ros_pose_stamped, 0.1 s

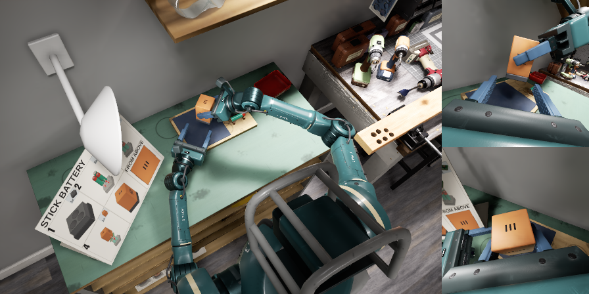R 630 -94 1034, 59 51 -63, 66 -75 0, 55. L 584 -44 988, 66 -75 -1, -75 -66 0, 76. Base. Camera 27 227 2014, 39 -27 -88, -50 -87 4
right_pose: {position: {x: 0.6298, y: -0.0943, z: 1.0339}, orientation: {x: -0.846, y: -0.318, z: -0.402, w: 0.148}}
right_gripper: {position: 0.0553}
left_pose: {position: {x: 0.5839, y: -0.0437, z: 0.9877}, orientation: {x: 0.648, y: -0.293, z: 0.642, w: 0.287}}
left_gripper: {position: 0.0761}
base: {forward: 0.0000, left: 0.0000, turn_left: 0.000}

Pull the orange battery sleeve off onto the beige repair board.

right_pose: {position: {x: 0.6296, y: -0.0944, z: 1.0346}, orientation: {x: -0.846, y: -0.318, z: -0.402, w: 0.148}}
right_gripper: {position: 0.0457}
left_pose: {position: {x: 0.5939, y: -0.0565, z: 0.9861}, orientation: {x: 0.648, y: -0.292, z: 0.643, w: 0.286}}
left_gripper: {position: 0.0721}
